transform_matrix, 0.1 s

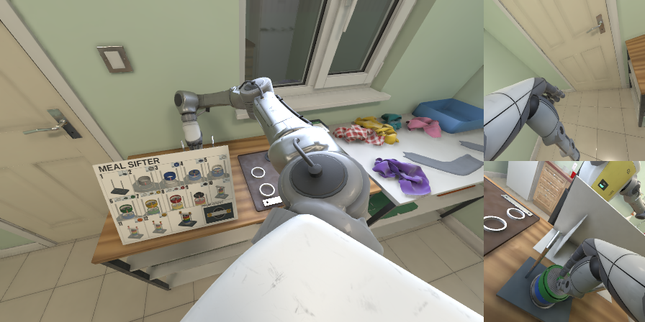R 599 -377 120, -1 0 -100, -80 60 0, 0, tips 17 39 134, 18 62 136, 7 49 68, -11 47 60. L 490 449 372, 0 0 -100, -100 0 0, 104, tips 9 10 133, 25 -112 135, 6 -113 135, -11 -113 131. Base. Head -51 45. Camera 106 -63 626, 44 -55 -71, -78 -62 0
right matrix: -0.604 -0.797 -0.005 0.599 -0.797 0.604 0.000 -0.377 0.003 0.004 -1.000 0.120; gripper: 0.000; thumb: 0.017 0.039 0.134; index: 0.018 0.062 0.136; middle: 0.007 0.049 0.068; ring: -0.011 0.047 0.060
left matrix: 0.000 -1.000 -0.002 0.490 -1.000 0.000 -0.001 0.449 0.001 0.002 -1.000 0.372; gripper: 0.104; thumb: 0.009 0.010 0.133; index: 0.025 -0.112 0.135; middle: 0.006 -0.113 0.135; ring: -0.011 -0.113 0.131
base: 0.000 0.000 0.000
head: -0.898 0.787

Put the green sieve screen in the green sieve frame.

right matrix: -0.604 -0.797 -0.005 0.599 -0.797 0.604 0.000 -0.376 0.003 0.004 -1.000 0.109; thumb: 0.017 0.048 0.131; index: 0.019 0.053 0.132; middle: 0.007 0.048 0.068
left matrix: 0.000 -1.000 -0.001 0.490 -1.000 0.000 -0.001 0.449 0.001 0.001 -1.000 0.372
head: -0.895 0.786
